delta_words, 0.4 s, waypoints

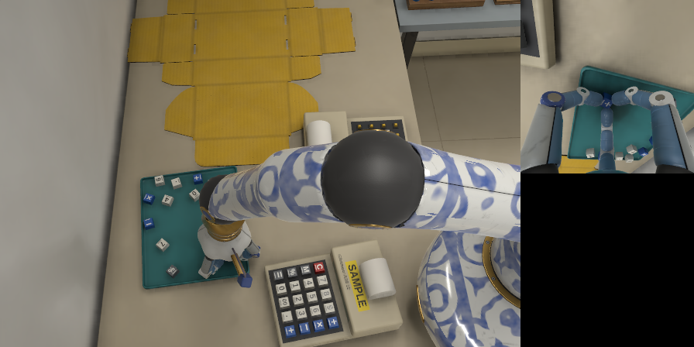R -109 964 346, -10 99 1, -99 -10 10, 17, tips 0 -16 133, 14 8 133, -15 8 133. Base. Camera 974, -4 88 48, 100 4 0

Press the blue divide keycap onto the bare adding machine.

R right 2 up 20 away 2 close 15t500503498i494497496m505498497 B500500500
